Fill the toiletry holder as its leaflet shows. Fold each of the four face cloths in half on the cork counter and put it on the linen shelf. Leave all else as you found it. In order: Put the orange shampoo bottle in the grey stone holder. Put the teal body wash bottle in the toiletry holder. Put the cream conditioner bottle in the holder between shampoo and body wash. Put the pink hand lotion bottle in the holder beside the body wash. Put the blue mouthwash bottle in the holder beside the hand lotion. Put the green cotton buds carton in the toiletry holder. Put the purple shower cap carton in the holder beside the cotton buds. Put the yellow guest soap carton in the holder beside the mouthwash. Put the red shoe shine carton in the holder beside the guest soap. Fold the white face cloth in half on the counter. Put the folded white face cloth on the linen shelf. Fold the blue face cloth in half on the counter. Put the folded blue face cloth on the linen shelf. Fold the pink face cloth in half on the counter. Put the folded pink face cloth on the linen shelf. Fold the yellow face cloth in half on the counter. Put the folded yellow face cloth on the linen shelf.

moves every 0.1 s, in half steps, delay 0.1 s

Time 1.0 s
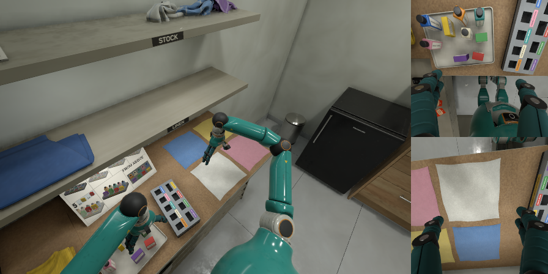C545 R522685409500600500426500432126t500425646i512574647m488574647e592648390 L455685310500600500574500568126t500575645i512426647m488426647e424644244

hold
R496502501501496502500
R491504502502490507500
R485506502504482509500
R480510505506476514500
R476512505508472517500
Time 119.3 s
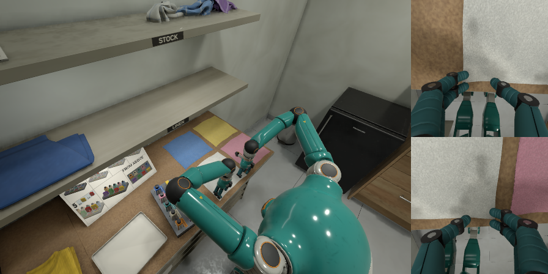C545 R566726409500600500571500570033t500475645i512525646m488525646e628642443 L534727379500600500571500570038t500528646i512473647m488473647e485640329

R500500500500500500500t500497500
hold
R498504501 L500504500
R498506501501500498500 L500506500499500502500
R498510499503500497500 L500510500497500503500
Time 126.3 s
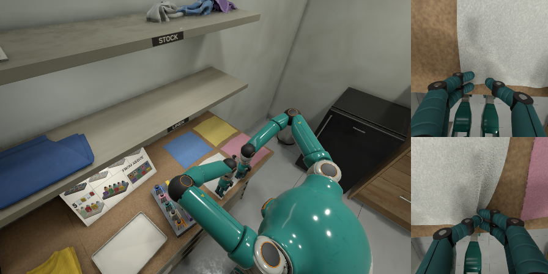C545 R563731407502600502571497570000t500495642i512507645m488506644e621644443 L536729380500600500571500570022t500520645i512482646m488482647e486642332

L495500496t500505500i500494500m500494500
L497500497t500504500i500495500m500495500
L497500497502500499500t500503500i500496500m500496500
L499502498t500502500
L499504498500500500500
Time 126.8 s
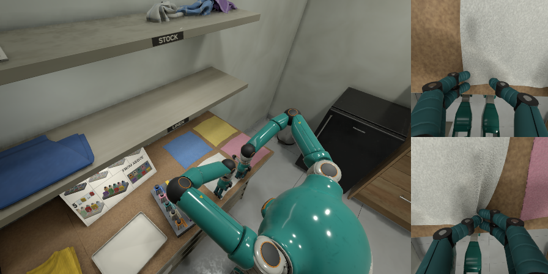C545 R563731407502600502571498570000t500495642i512507645m488506644e621644443 L535729379501600501571498570035t500526645i512475646m488475647e485642330

L500506500
L499506502
L500508500
L500508500
L500506500
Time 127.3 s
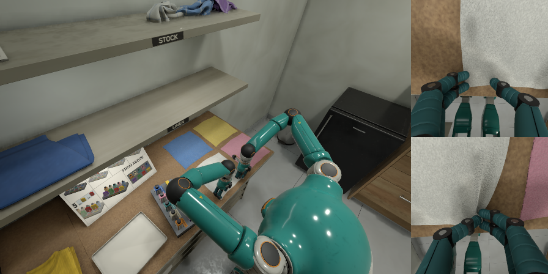C545 R563731407502600502571497570000t500495642i512507645m488506644e621644443 L535731379501600501571499570036t500527645i512474646m488474647e485643330

L500504500
hold
L500504500
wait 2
L502504501t500499500
L503504503t500492498i500505499m500506499
L505504504t500483495i500513497m500513497
L505504504t500475490i500520494m500521494
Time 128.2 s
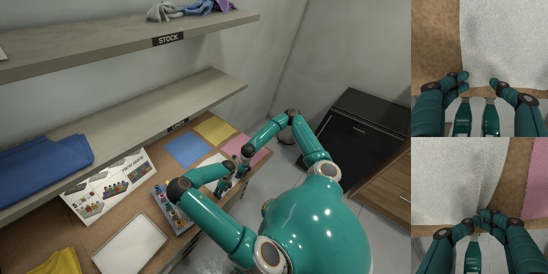C545 R563731407502600502571497570000t500495642i512507645m488506644e621644443 L535731379500600501571499570031t500523644i512475646m488475646e485643331

L503502505t500478491i500519494m500520494
L503500505t500487495i500513496
Lt500499502i500504501m500504500
Lt500505505i500499503m500499502
Lt500507505i500497503m500497503
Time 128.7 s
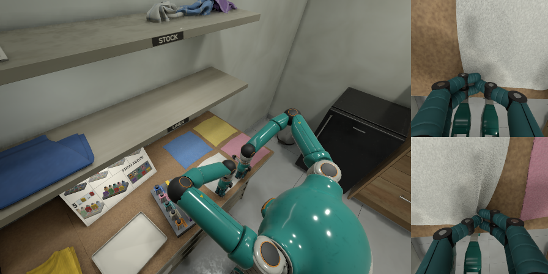C545 R563731407502600502571497570000t500495642i512507645m488506644e621644443 L536732380501600501571499570000t500502638i512494642m488494642e486643332

Lt500506504i500497502
Lt500505503i500497502m500497502
Lt500504503i500497502m500497502
hold
hold
L498498499t500502501i500498501
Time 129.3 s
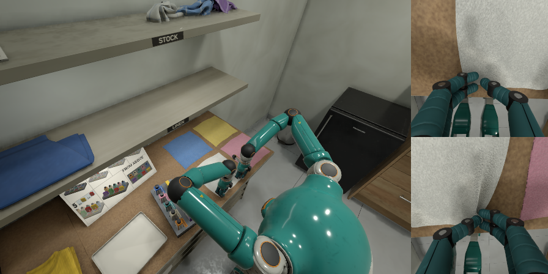C545 R563731407502600502571497570000t500495642i512507645m488506644e621644443 L536732380501600501571499570003t500510644i512490645m488490645e486643332

L500496500t500504501i500497501m500497501
L500492500t500510501i500490501m500490501
L500490500t500506501i500495501m500494501
L500492500t500511500i500489500m500489500
L500496500t500504500i500496500m500496500
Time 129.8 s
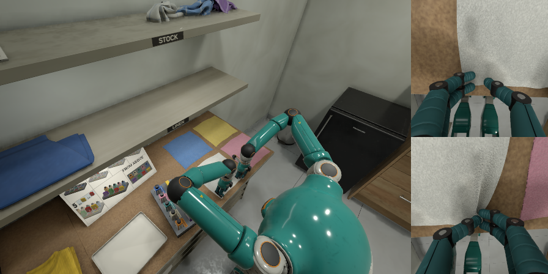C545 R563731407502600502571497570000t500495642i512507645m488506644e621644443 L536730380501600501571499570018t500518645i512483647m488483646e486642331

Lt500508500i500492500m500492500
L499498502
hold
hold
hold
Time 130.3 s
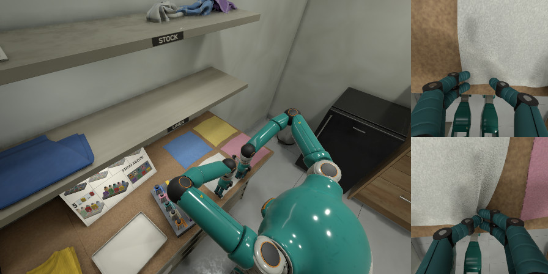C545 R563731407502600502571497570000t500495642i512507645m488506644e621644443 L536729380501600501571499570037t500528646i512474647m488474646e486642331

Lt500502500i500498500m500498500
hold
Lt500502500i500498500m500498500
L502500501
Li500499500
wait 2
L499502502
hold
L499504502498500501500
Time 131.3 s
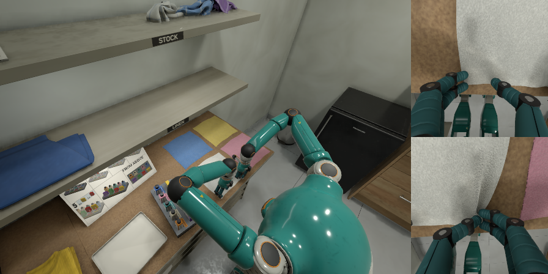C545 R563731407502600502571497570000t500495642i512507645m488506644e621644443 L536729381501600501571499570040t500529646i512472647m488472647e486642332

L500506500
L500508500
L500508500499500502500e505496506
L499506502
L499504502
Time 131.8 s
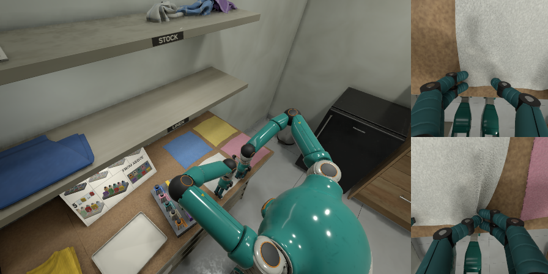C545 R563731407502600502571497570000t500495642i512507645m488506644e621645443 L536731381499600500571501570040t500529646i512472647m488472647e487642333

L500504500
L500506500
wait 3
L501504502t500496499i500503499m500503499
Lt500495499i500504499
L503504503
